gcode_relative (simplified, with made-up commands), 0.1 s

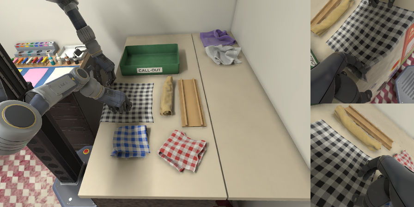R 382 -48 45, -2 10 -99, 99 13 -1, 38, tips 15 20 124, 24 73 126, 7 74 125, -10 40 66, -21 39 59. L 264 165 43, -26 -3 -96, -91 33 24, 36, tips 15 -21 124, 24 -72 125, 6 -72 126, -10 -40 66, -21 -39 60. Base. Camera 602 -631 641, -8 71 -70, 100 4 -7

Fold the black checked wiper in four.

T1 G91 G1 X2.7 Y0.4 Z-3.4 A0.0 B-0.2 C-0.1 S38.4
T2 G91 G1 X0.0 Y0.0 Z0.0 A0.0 B0.0 C0.0 S36.6
